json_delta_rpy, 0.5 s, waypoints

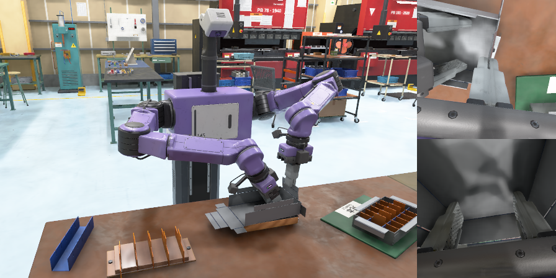R 499 54 49, 0 51 -86, -100 0 0, 68. L 498 106 116, 0 -6 -100, 0 100 -6, 1. Base. Camera 1256 -463 560, -88 34 -32, 35 94 2

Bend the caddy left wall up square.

{"right": {"position": {"x": -0.8, "y": 1.1, "z": -17.0}, "rotation": {"roll": -0.8, "pitch": 0.1, "yaw": 0.1}}, "left": {"position": {"x": 2.3, "y": 16.0, "z": -7.7}, "rotation": {"roll": -25.0, "pitch": 0.4, "yaw": 0.0}, "grip": 0.00}}
